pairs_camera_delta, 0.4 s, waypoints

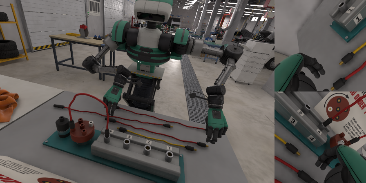R -133 106 709, -26 83 50, -24 44 -86, 32, tips 15 23 124, 24 70 125, 6 70 125, -10 40 66, -22 39 60. L 342 214 627, 4 90 44, 26 -44 86, 32, tips 15 -23 125, 24 -70 126, 6 -71 125, -10 -40 66, -21 -39 60. Base. Camera 523, 11 -87 -48

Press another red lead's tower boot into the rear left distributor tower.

R: position x=+0 y=+12 z=+6 grip=+1 middle middle_x=+0 middle_y=+0 middle_z=+0 ring ring_x=+0 ring_y=+0 ring_z=+0 little little_x=+0 little_y=+0 little_z=+0 | L: position x=-9 y=+8 z=+10 rotation rx=+0.0 ry=-0.2 rz=-0.1 thumb thumb_x=+0 thumb_y=+0 thumb_z=+0 little little_x=+0 little_y=+1 little_z=-1 | base forward=+0 left=+0 turn_left=+0.0
